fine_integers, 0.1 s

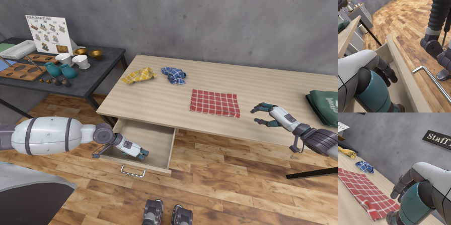R 641 -405 899, 50 35 -79, 65 46 61, 32, tips 21 32 153, 30 84 155, 6 84 155. L 329 242 730, -1 -4 -100, 0 100 -4, 55, tips 21 -21 153, 30 -96 155, 6 -96 154. Base. Head 11 54. Camera 185 14 1436, 57 12 -81, 20 -98 0
64082,-40476,89929,12543,24138,8177,3183,2096,3192,15323,2990,8386,15453,578,8445,15464,32870,24228,72970,49,-31325,557,5479,2132,-2067,15321,2980,-9567,15487,575,-9606,15446,0,0,0,1992,9481

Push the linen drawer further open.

64081,-40476,89930,12544,24139,8174,3193,2109,3166,15327,2952,8353,15518,581,8397,15464,32242,24306,72970,52,-31320,553,5508,2138,-2105,15321,2977,-9489,15484,578,-9531,15440,-10,6,2,1977,9471
